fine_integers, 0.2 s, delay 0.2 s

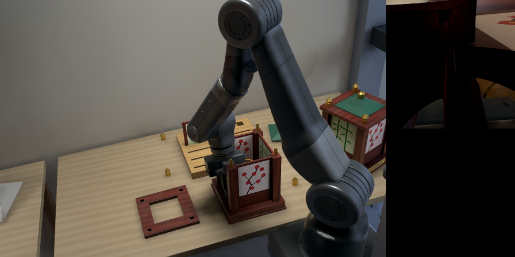R 337 162 73, -27 1 -96, -5 -100 0, 5. Camera -479 452 899, 80 -20 -56, -31 -95 -10
33704,16237,7262,-31075,857,4208,480

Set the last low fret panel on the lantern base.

33661,16255,7125,-31067,852,4207,1979
